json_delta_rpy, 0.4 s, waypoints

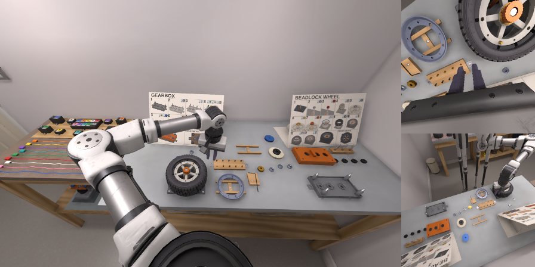R 673 -49 105, 0 1 -100, 24 97 1, 18. Base. Head 0 42. Camera 253 0 627, 74 0 -67, 0 -100 0

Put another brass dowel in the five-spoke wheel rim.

{"arm": {"position": {"x": 13.2, "y": -66.4, "z": -56.5}, "rotation": {"roll": -0.4, "pitch": 0.2, "yaw": 13.5}}, "base": {"forward": -0.1, "left": -0.1, "turn_left": 0.0}}
